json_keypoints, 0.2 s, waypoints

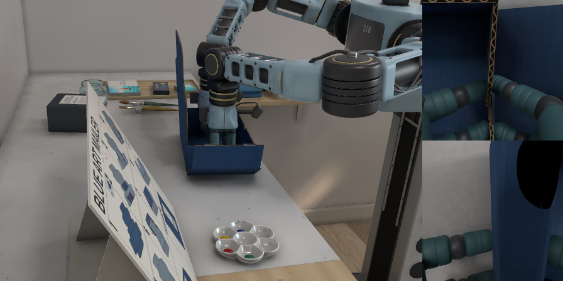R 473 -97 5, 1 0 -100, 0 100 0, 4, tips 19 -5 103, 19 15 107, -19 16 107, -19 -4 102. L 474 138 40, 0 0 -100, -1 100 0, 0, tips 19 3 129, 19 -10 119, -19 -7 112, -19 6 111. Base. Camera 622 1107 486, -12 -92 -38, -99 11 5
{"right": {"points": [472.7, -96.9, 124.6, 473.5, -108.6, 4.6, 473.4, -84.6, 4.6], "thumb": [18.5, -5.0, 103.5], "index": [18.6, 15.1, 106.9], "middle": [-18.6, 15.7, 107.3], "ring": [-18.6, -4.2, 101.6]}, "left": {"points": [474.0, 137.8, 160.5, 473.5, 148.1, 40.5, 473.7, 128.1, 40.5], "thumb": [18.6, 3.0, 129.4], "index": [18.6, -10.2, 119.0], "middle": [-18.6, -7.1, 112.2], "ring": [-18.6, 6.3, 111.5]}, "base": [0.0, 0.0, 0.000]}

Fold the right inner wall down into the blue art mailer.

{"right": {"points": [472.5, -95.4, 125.0, 473.5, -104.9, 5.0, 473.4, -84.9, 5.1], "thumb": [18.5, -0.8, 99.7], "index": [18.6, 0.1, 94.4], "middle": [-18.6, 1.2, 96.2], "ring": [-18.6, 6.2, 95.7]}, "left": {"points": [474.7, 138.0, 158.5, 474.0, 148.0, 38.5, 474.1, 128.0, 38.5], "thumb": [18.6, -11.4, 121.1], "index": [18.6, -2.0, 116.4], "middle": [-18.6, 2.5, 105.6], "ring": [-18.6, -3.8, 104.1]}, "base": [0.0, 0.1, 0.001]}
